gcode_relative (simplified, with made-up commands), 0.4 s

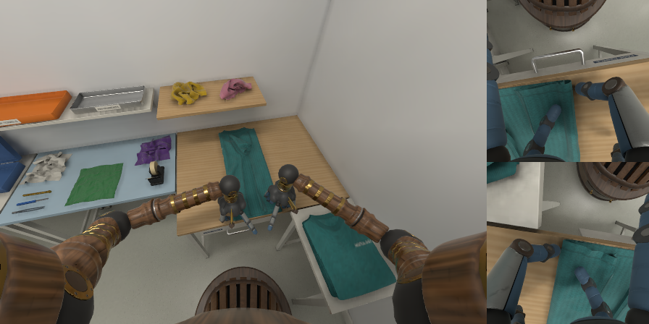R 518 -184 807, 0 0 -100, 39 92 0, 44, tips 0 -32 179, 144 0 159, 0 32 179, -146 0 158. L 467 52 807, 0 0 -100, -74 68 0, 43, tips 0 31 179, 146 0 158, 0 -31 179, -146 0 158. Base. Head 0 52. Camera 111 -1 1698, 61 0 -79, 0 -100 0

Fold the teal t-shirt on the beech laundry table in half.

T1 G91 G1 X-0.2 Y0.1 Z-1.7 A0.0 B0.0 C0.0 S43.9
T2 G91 G1 X0.7 Y0.3 Z-1.8 A0.0 B0.0 C0.0 S43.3
